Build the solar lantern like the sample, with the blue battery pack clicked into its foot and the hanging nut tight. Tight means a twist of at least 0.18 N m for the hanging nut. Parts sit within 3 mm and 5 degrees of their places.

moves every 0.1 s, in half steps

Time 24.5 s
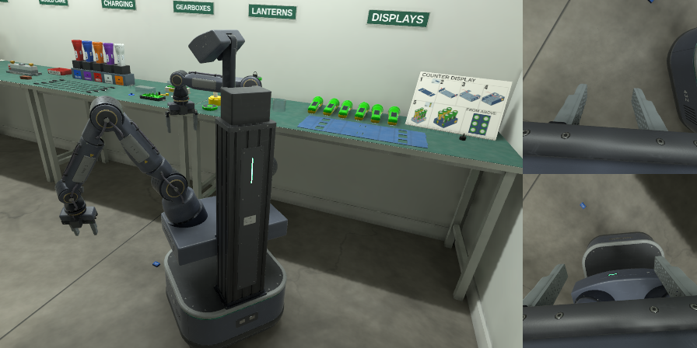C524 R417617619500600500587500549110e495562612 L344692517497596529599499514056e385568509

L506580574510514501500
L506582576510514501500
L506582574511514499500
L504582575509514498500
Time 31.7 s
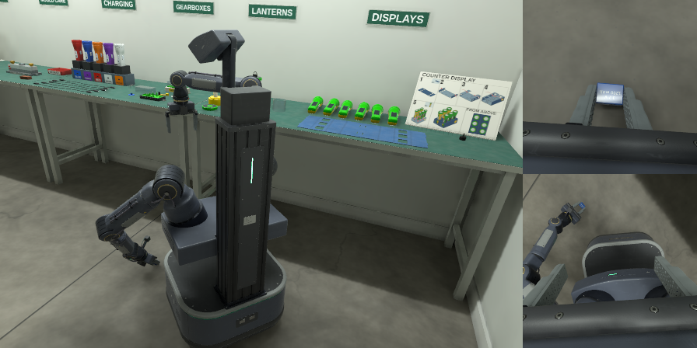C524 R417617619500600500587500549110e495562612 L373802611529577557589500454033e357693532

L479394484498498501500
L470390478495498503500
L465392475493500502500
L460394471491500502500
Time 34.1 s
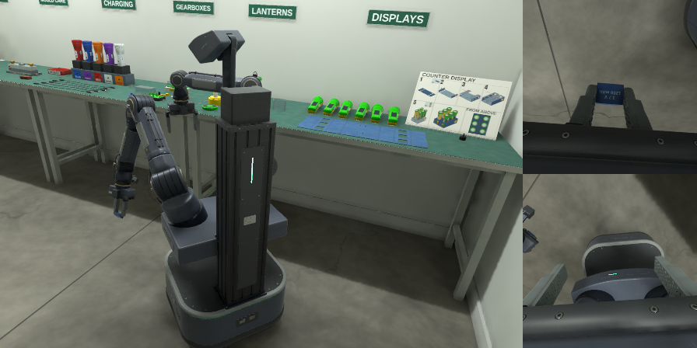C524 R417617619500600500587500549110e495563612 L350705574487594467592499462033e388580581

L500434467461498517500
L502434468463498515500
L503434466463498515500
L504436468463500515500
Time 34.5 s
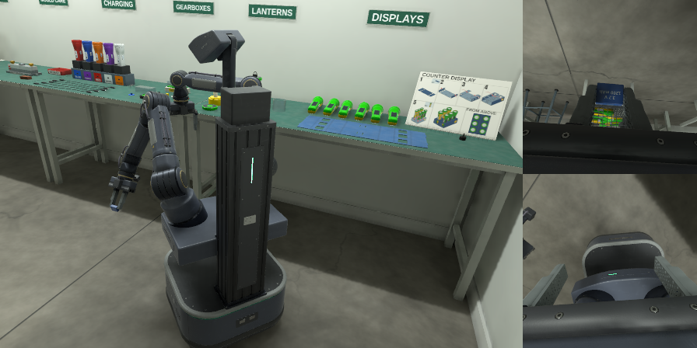C524 R417617619500600500587500549110e495563612 L350692567478579443593500464033e402578587

L503444472466500514500e538508522
L503456478472498512500e520506511
L502472486482498508500e505504505
L501486494
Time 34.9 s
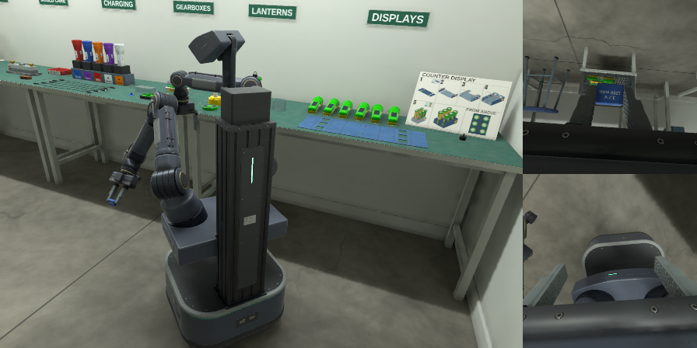C524 R417617619500600500587500549110e495563612 L351683563473566430593500464033e407579589

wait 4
L502500499
hold
L502500499
hold
hold
hold
R500498498
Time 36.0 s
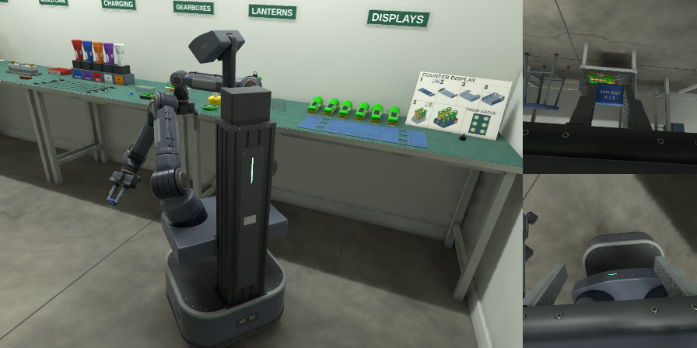C524 R417617619500600500587500549110e495563612 L351683563472564428593500464033e407579589

R500492498e500492500 L500492500e500494502
R502486499e500486500 L500484500e500486502
R502478499e500478500 L502478499e500480502
R502472500e500474502 L502472499e500474502
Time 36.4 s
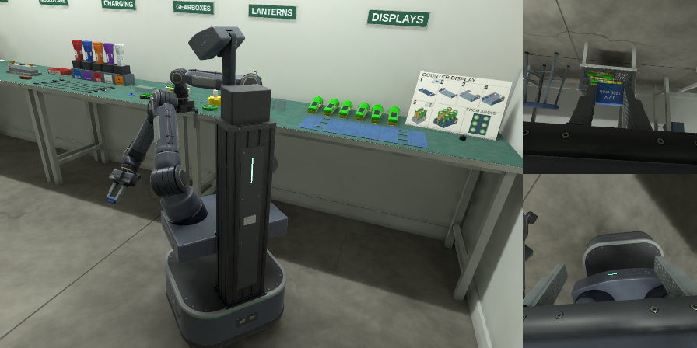C524 R417614619500600500587500549110e495560612 L351680563472564428593500464033e407577590

R500464500e498466501 L500466500e500466502
R500460498e498460500 L500460500e500462502
R500454498e498456500 L500452498e500456500
R502448499e500456500 L502448499e501452496
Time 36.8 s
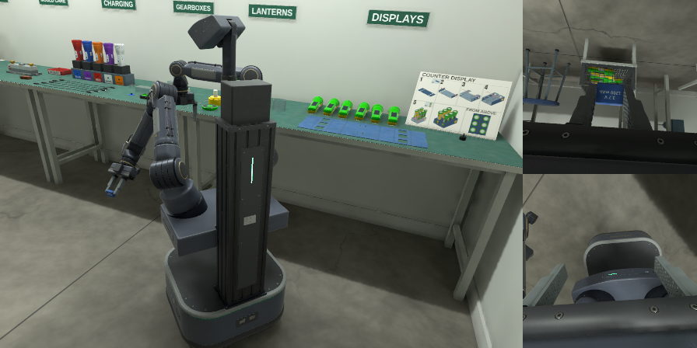C524 R417605619500600500587500549110e495552612 L351671563472564428593500464033e407569589

R502444500e500456500 L502444500e502448492
R502450499e500456500 L502450500e500454498
R500452498e498456500 L500452498e500456500
R500456498e498458501 L500456498e500458502
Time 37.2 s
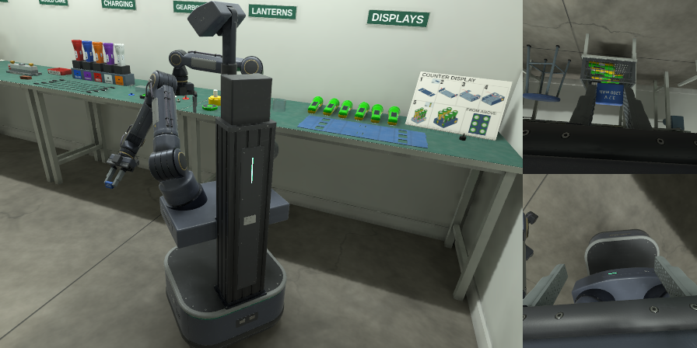C524 R417594619500600500587500549110e495543612 L351660563472564428593500464033e408559588

R500454500e500458502 L500454498e500456500
R502456499e500456500 L500454500e500456500
R502454499e500456500 L500454500e500456500
R502456499e500456500 L500456498e500458502
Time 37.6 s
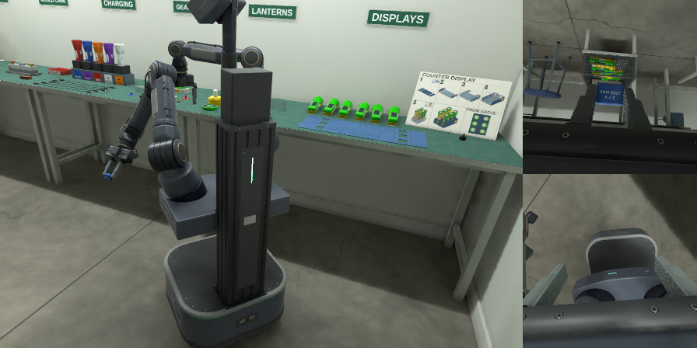C524 R417585619500600500587500549110e495534612 L351651563472564428593500464033e408549588

R502456500e500458502 L502456499e500458502
R502458499e500458502 L502456499e500458502
R500458498e500458500 L502458500e500458502
R500456498e498458500 L500456500e500458500
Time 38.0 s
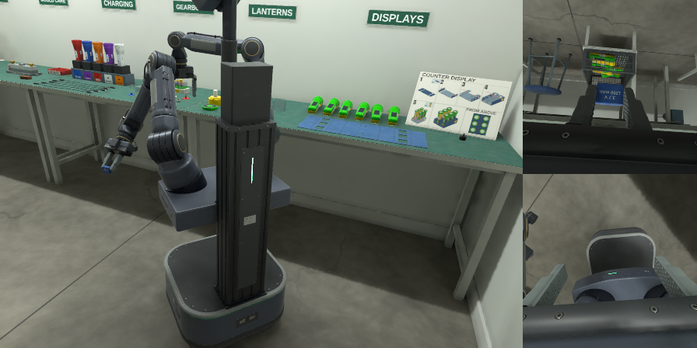C524 R417577619500600500587500549110e495525612 L351643563472564428593500464033e408541588

R502454500e498458500 L500454500e500456500
R502454499e500458500 L500454498e500458500
R502456499e500458500 L502456499e500458502
R500458498e500458502 L502458499e500458502
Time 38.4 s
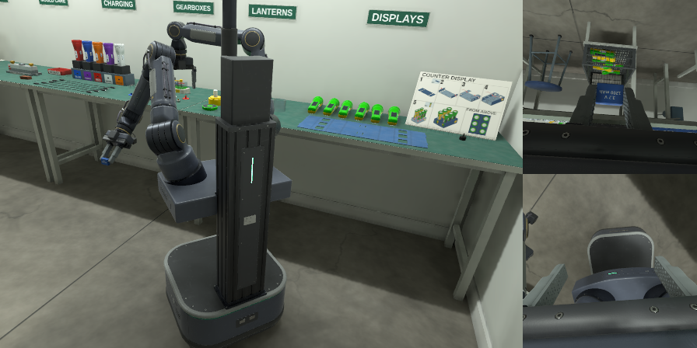C524 R417568619500600500587500549110e495516612 L351634563472564428593500464033e408532588

R502458499e500456502 L502456499e500458502
R502458499e500456502 L500456498e499458504
R502454499e500456500 L500454498e500458502
R500454500e498456500 L500454500e498456501
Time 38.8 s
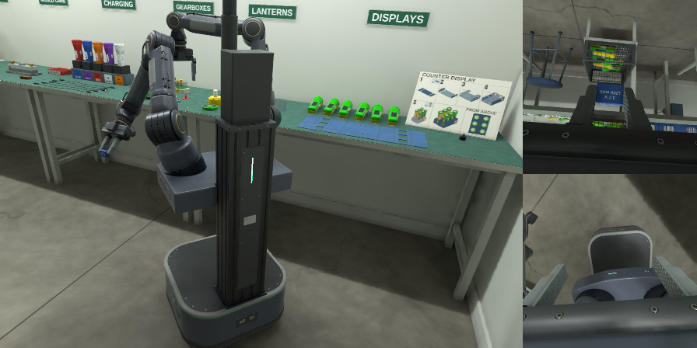C524 R417560619500600500587500549110e495507612 L351626563472564428593500464033e408523588

R500452498e498456500 L502452500e498454500
R502456499e500456502 L502456499e500458502
R502454499e500456502 L502454499e500456500
R502456499e500456500 L500456498e500458502
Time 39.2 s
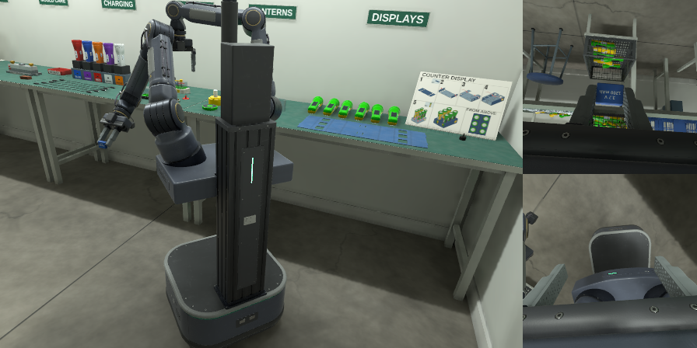C524 R417549619500600500587500549110e495498612 L351615563472564428593500464033e408513588

R502456499e498458500 L500456500e500458502
R502454499e498458500 L500454500e500458500
R500456498e498458501 L502456499e500460502
R500456498e498458501 L502456499e500458502
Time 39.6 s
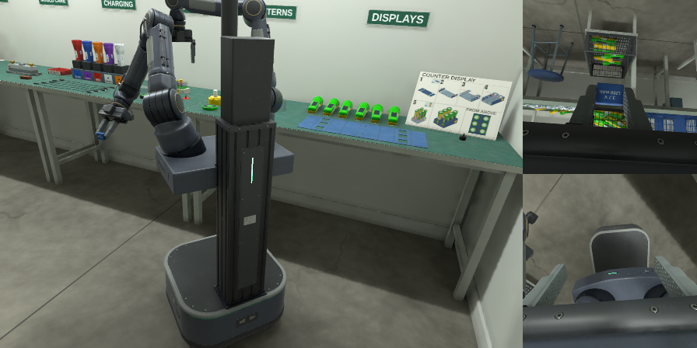C524 R417540619500600500587500549110e495489612 L351606563472564428593500464033e408505588

R502456499e500456502 L502456499e500458502
R502456499e500456500 L500456498e500458500
R502456499e500458500 L500456498e500458500
R502454500e498458501 L502454499e500458500
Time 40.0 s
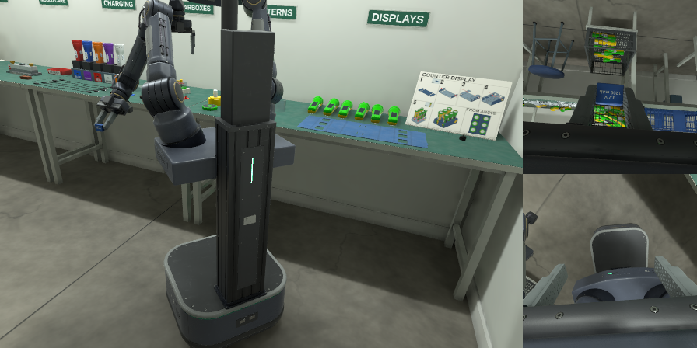C524 R417531619500600500587500549110e495480612 L351597563472564428593500464033e407496588

R502456499e500458502 L502456500e500458500
R502458499e500458502 L502458500e500460502
R502458499e498456500 L500456498e500458502
R502460499e498458500 L500460498e499460504
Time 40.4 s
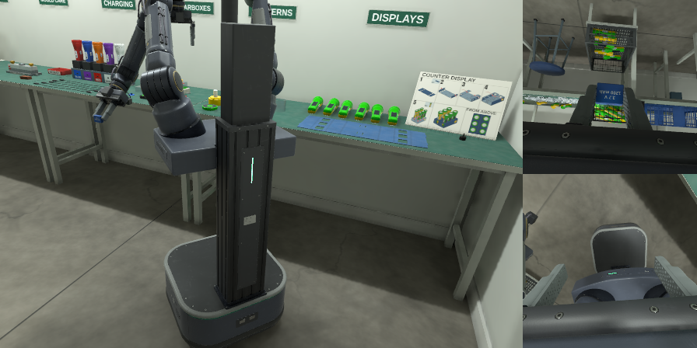C524 R417523619500600500587500549110e495471612 L351589563472564428593500464033e407487588

R500462498e500458502 L502462499e499462506
R500468498e499460504 L502470499e498468510
R502476499e500470502 L502476499e499476506
R502486499e500484500 L502484499e500486502
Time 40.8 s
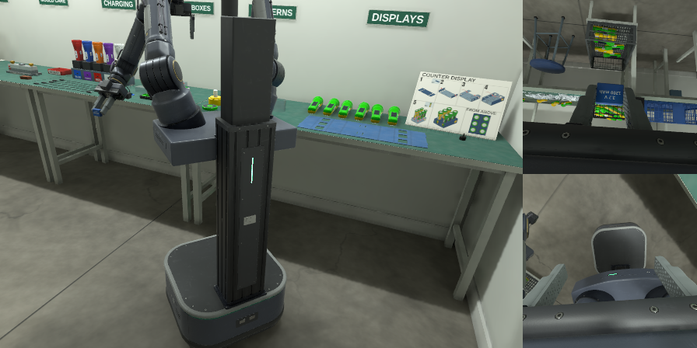C524 R417517619500600500587500549110e495463612 L351583563472564428593500464033e407480590

R502492499e500494500 L502490500e500492498
R502494499
hold
hold
L500496498
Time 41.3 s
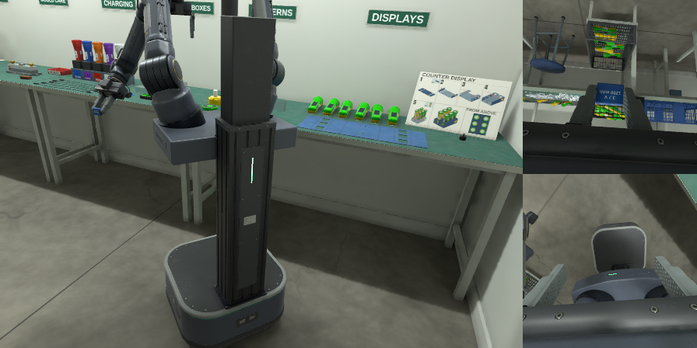C524 R417517619500600500587500549110e495463612 L351583563472564428593500464033e407479590

hold
Le484494490
L502498499
hold
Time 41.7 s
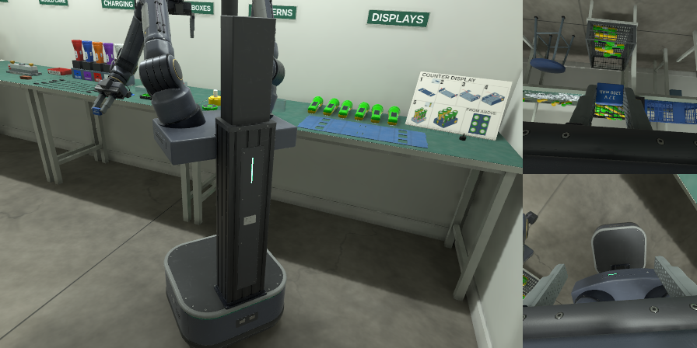C524 R417517619500600500587500549110e495462612 L351583563472564428593500464033e405478588

hold
hold
B501498498
B503494491
B506488481
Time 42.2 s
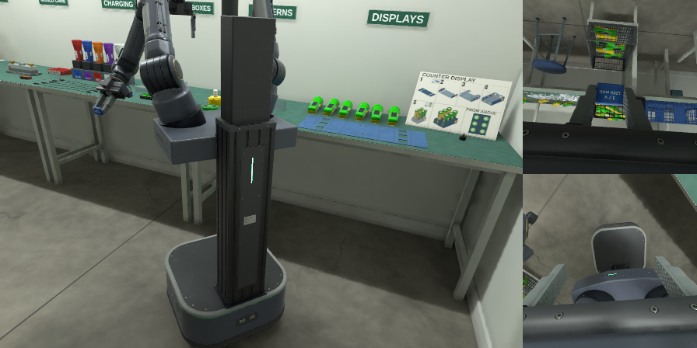C524 R419517621500600500588500547110e496462613 L352583566471564429593500463033e406478590

B509481471
B511475461
B513469453
B516464445
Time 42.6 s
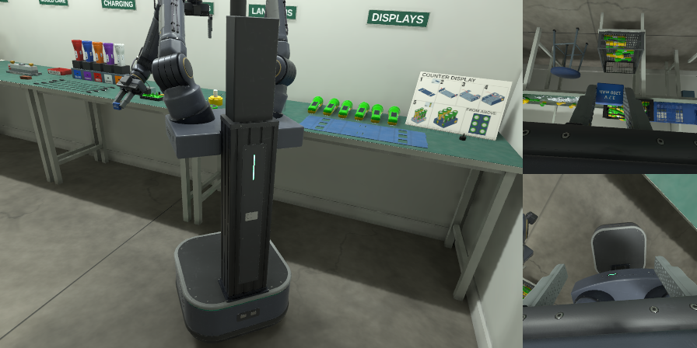C524 R433517634500600500592500539110e510462618 L361583586465564432589500454033e418478605

B518458437
B519455431
B520451424
B521448420
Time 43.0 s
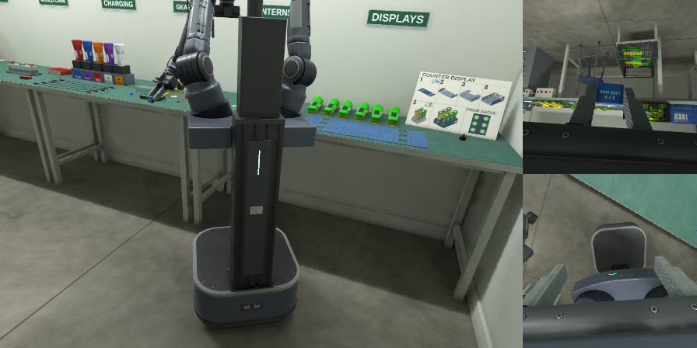C524 R468517658500600500598500517110e536462625 L387583627451564441576500436033e443478629

B522445416
B523443414
B523444415
B523444415
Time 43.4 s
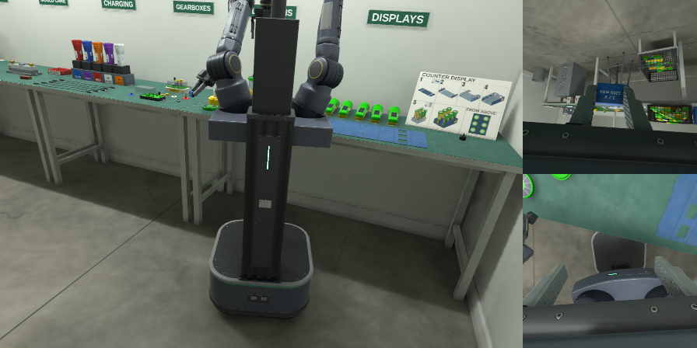C524 R507517673500600500600500496110e570462626 L422583660439564453561500421033e481478653

B522445416
B521447419
B521448421
B520451426
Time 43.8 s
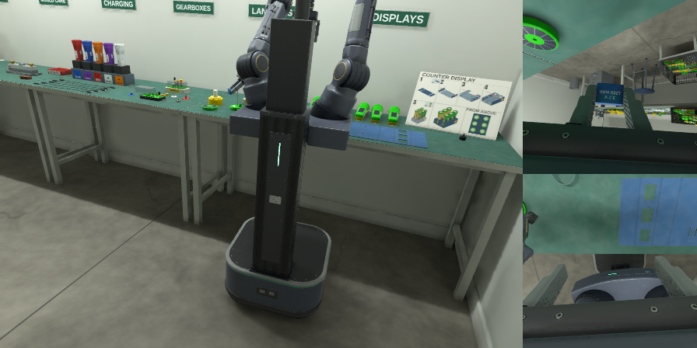C524 R552517679500600500596500473110e602462619 L466583687430564469541500409033e522478666

B519455432
B517461440
B515465446
B513471455
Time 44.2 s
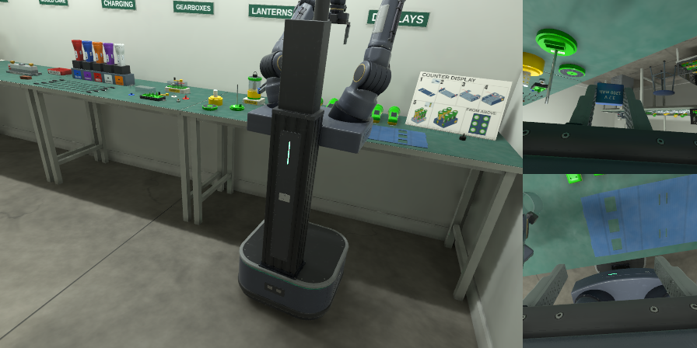C524 R590517677500600500589500454110e626462609 L507583701425564483522500402033e555478670

B511476463
B508483474
B505490483
B502495492
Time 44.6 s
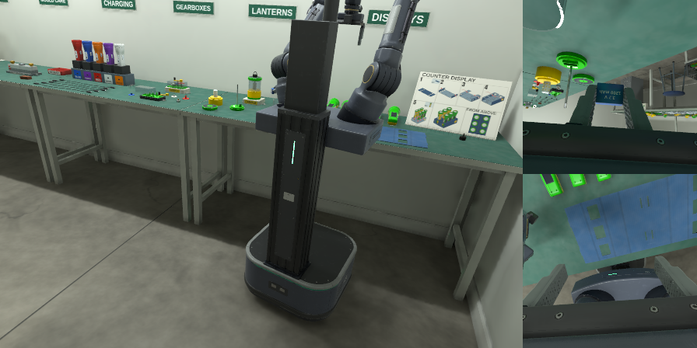C524 R604517674500600500586500448110e636462603 L522582704424564489515500401033e570478670

hold
hold
hold
hold
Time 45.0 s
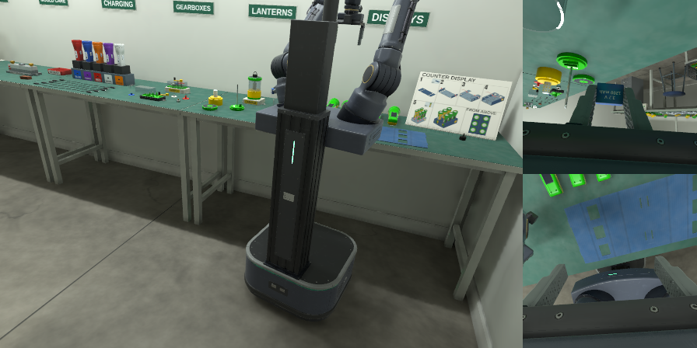C524 R603517674500600500586500448110e636462603 L522583704424564488515500401033e571478669

hold
hold
hold
Le481496510
Le463490517
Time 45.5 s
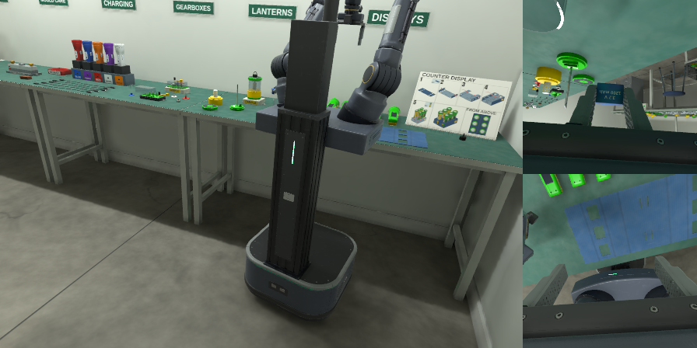C524 R603517674500600500586500448110e636462603 L522583704424564488515500401033e570478670

Le451488523
Le451490523
L506510491e465500522
L517528482e493514521
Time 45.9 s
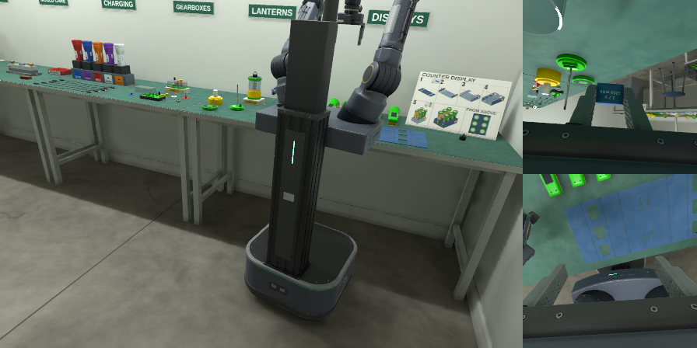C524 R603517674500600500586500448110e636462603 L523584703424564488515500401033e560476674

L530546471
L538560464
L538566464
L533568467
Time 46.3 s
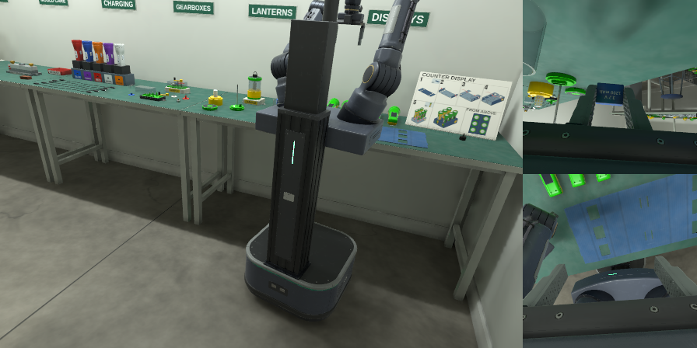C524 R603517674500600500586500448110e636462603 L529595697424564488515500401033e568484678

L522566477e532550527
L512562486e516550535
L503550495e504540532
L500534498e505530520
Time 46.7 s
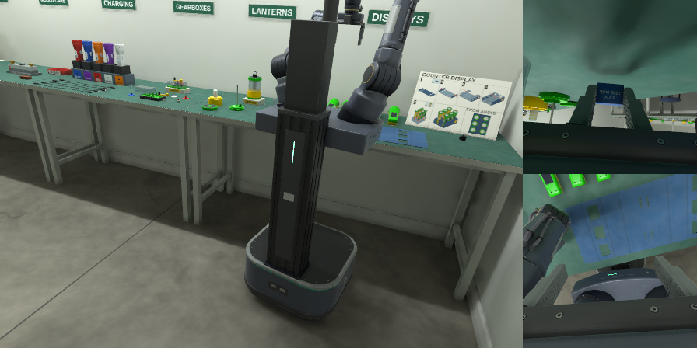C524 R603517674500600500586500448110e636462603 L532609694424564488515500401033e573494684

L500518500500500498500e504516509
L500506498
hold
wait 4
L500496498
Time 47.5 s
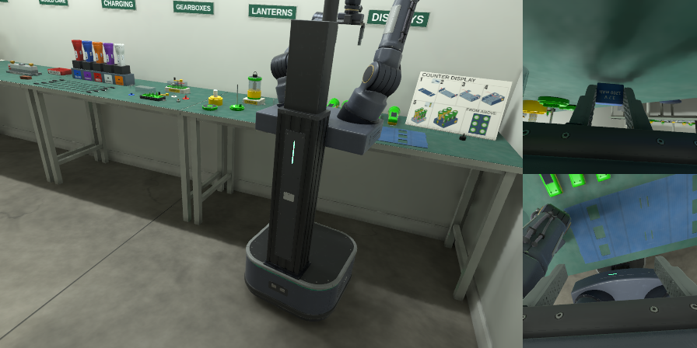C524 R603517674500600500586500448110e636462603 L532610694425565488515500401033e574496685

hold
hold
hold
L500500500
L500504500
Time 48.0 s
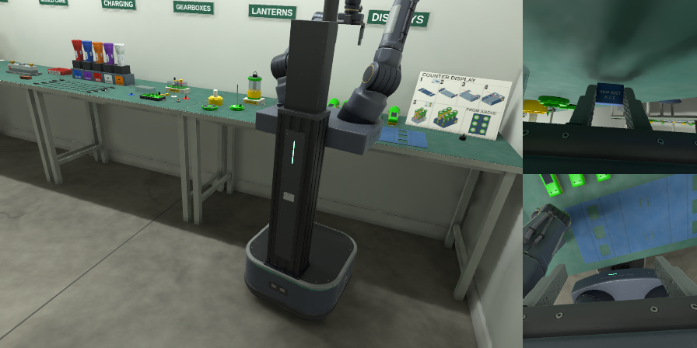C524 R603517674500600500586500448110e636462603 L532610695425565488515500401033e573495685

L500506498
L500508498
L499506498
L498506500
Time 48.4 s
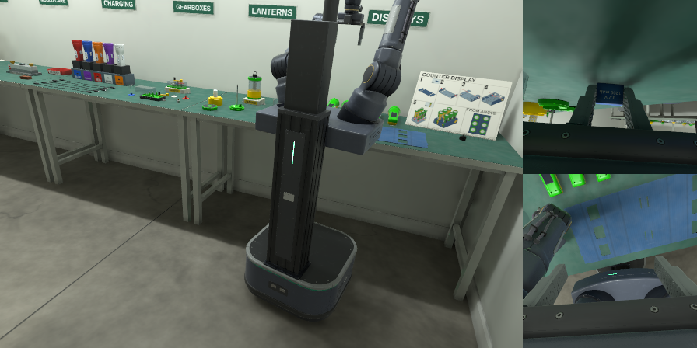C524 R603517674500600500586500448110e636462603 L532612695425565488515500401033e574497686

hold
L500498498
hold
hold
hold
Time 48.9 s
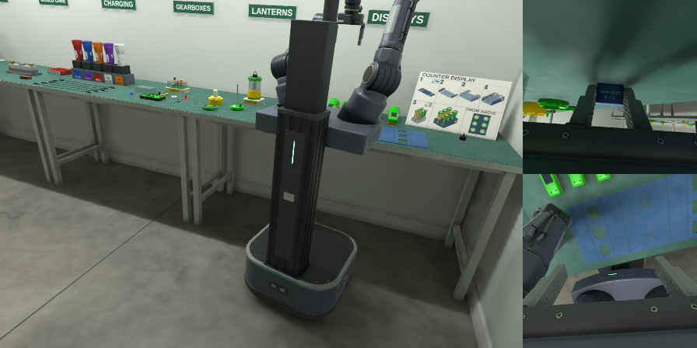C524 R603517674500600500586500448110e636462603 L532612694425565488515500401033e574497686

hold
hold
L498498500500500500523
hold
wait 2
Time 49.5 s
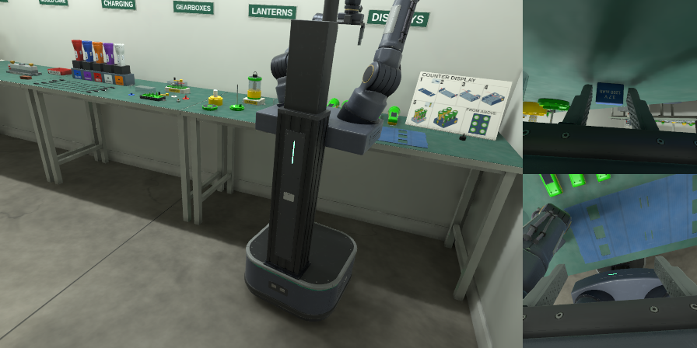C524 R603517674500600500586500448110e636462603 L532612695425565488515500401050e574497686

L500500498
hold
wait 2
L499498498501500494500
L499498498504500484500
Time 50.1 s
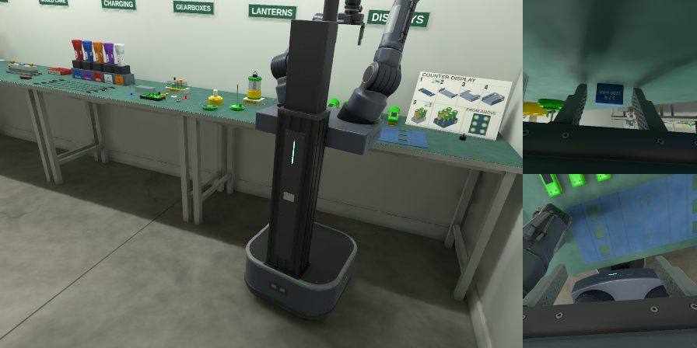C524 R603517674500600500586500448110e636462603 L532612695425566488515500401056e574496686

L497498497504500474500
L497500497504500468500
L499500498505500464500
L499498498507500465500
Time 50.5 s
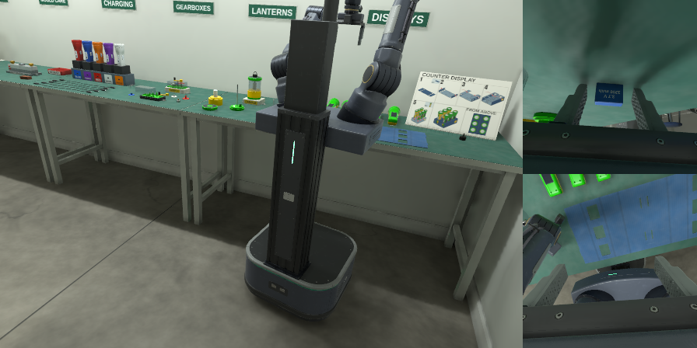C524 R603517674500600500586500448110e636462603 L532612694441580491515500401056e564488685

L499496498507500465500
L498496500505500464500
L498496500504500466500
L499496498505500470500
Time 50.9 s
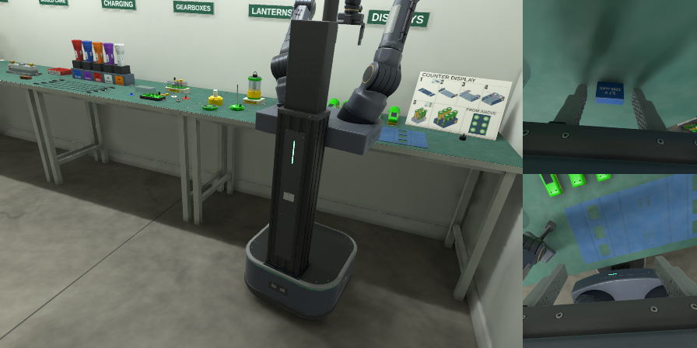C524 R603517674500600500586500448110e636462603 L531611694462593494515500401056e549480684

L500498498506500477500
L500498498504500484500
hold
hold
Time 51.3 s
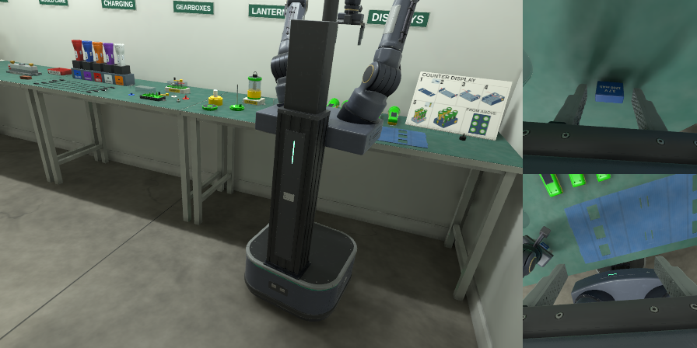C524 R603517674500600500586500448110e636462603 L531611694474596497515501401056e542477683

hold
L500498498498498500482
L499500498498498500469
hold
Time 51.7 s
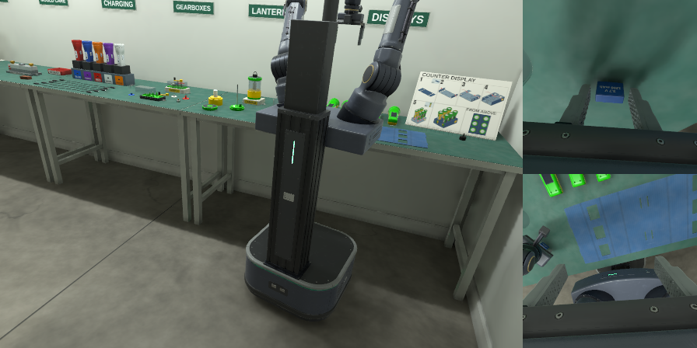C524 R603517674500600500586500448110e636462603 L531611694474597495516500401040e541478683

hold
L500498498
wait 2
L500498498500498500490
hold
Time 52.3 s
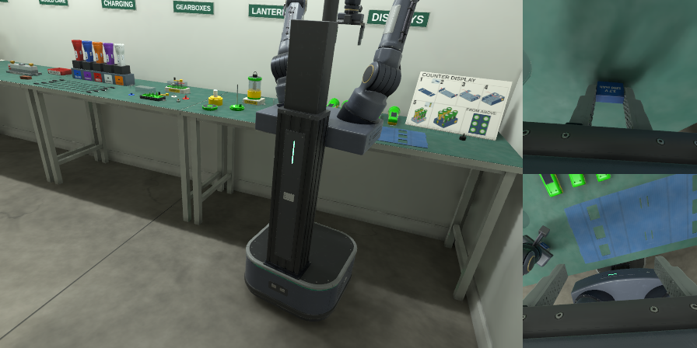C524 R603517674500600500586500448110e636462603 L531611694474596495517499401033e541478683

hold
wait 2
L496474501500502500500
L488450505500504500500
L465432518500506498500
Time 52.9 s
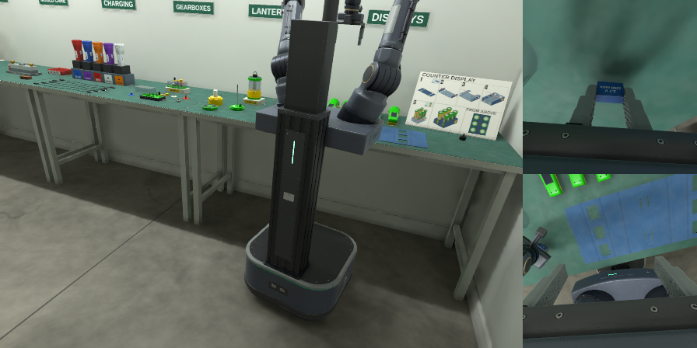C524 R603517674500600500586500448110e636462603 L531608695474596495516499401033e536474680

L440430532500506500500
L418440545500506500500
L411456552
L406472554500504500500
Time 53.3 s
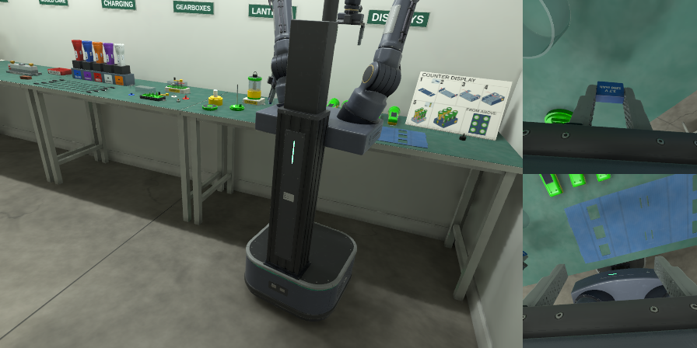C524 R603517674500600500586500448110e636462603 L516595704475597496512499401033e521469671

L403480556501504502500
L403488556501504502500
L403492556502504500500
L409502551500506500500
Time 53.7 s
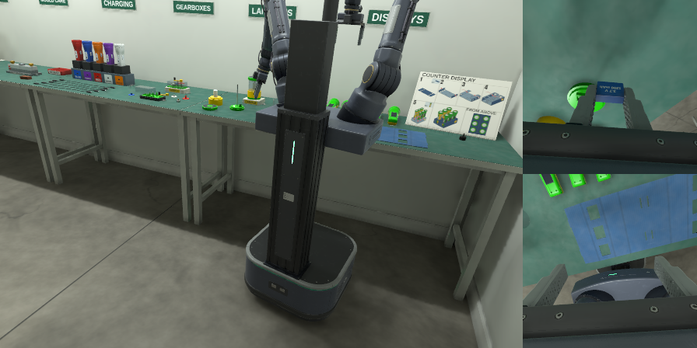C524 R603517674500600500586500448110e636462603 L498592714474597497510499400033e513471673

L416510545500506500500
L442522533502506500500
L468526519502504500500
L490518506
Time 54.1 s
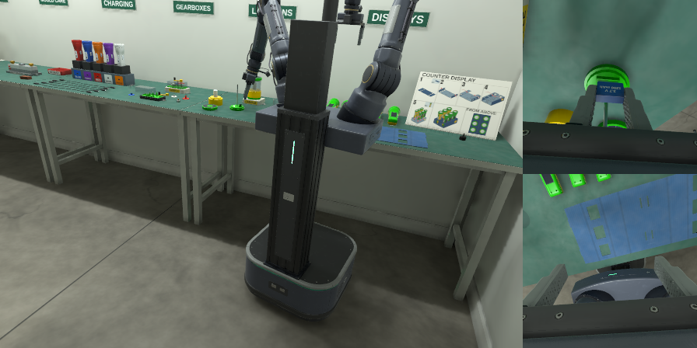C524 R603517674500600500586500448110e636462603 L483596723475597498505499400033e509477678

hold
L501498496
hold
hold
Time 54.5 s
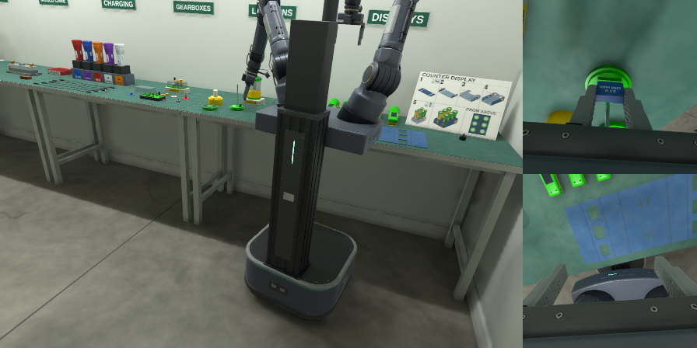C524 R603517674500600500586500448110e636462603 L483597723474597498505500400033e509477679

hold
L484508496500502502500
L468518496
L466528496500502500500
L478530498
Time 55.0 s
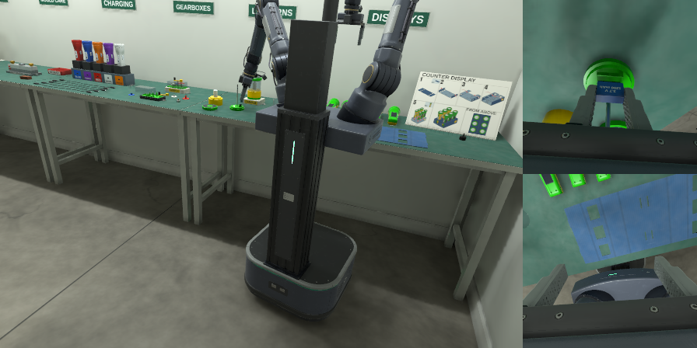C524 R603517674500600500586500448110e636462603 L478601723474597498504499400033e507480681

L490524498
L499516498
hold
hold
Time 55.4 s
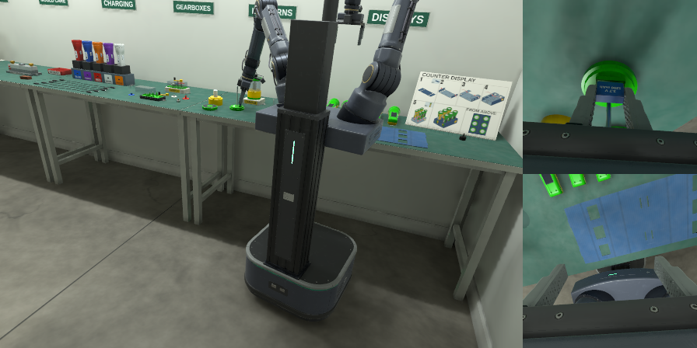C524 R603517674500600500586500448110e636462603 L476605723474597498504499400033e506482683

hold
L500500498
hold
L500506498
L500512498
L500516498
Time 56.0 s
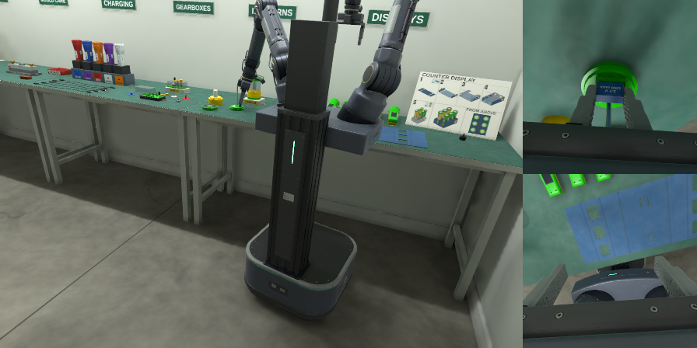C524 R603517674500600500586500448110e636462603 L476605723474596498504499400033e506483684

L500518498
L500522498
L500524498
L500526498
